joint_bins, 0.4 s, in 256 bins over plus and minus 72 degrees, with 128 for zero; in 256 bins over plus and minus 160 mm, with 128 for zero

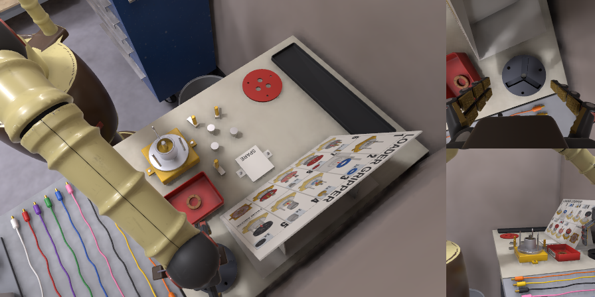R joints 15 49 20 52 0 59 -58, 778 -202 58, 0 0 -100, 68 -73 0, 132. Torso joints 255. Base. Camera 851 -189 784, -23 35 -91, 89 45 -5

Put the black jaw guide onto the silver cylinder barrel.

128 132 127 125 128 129 125 255 128 128 128 128
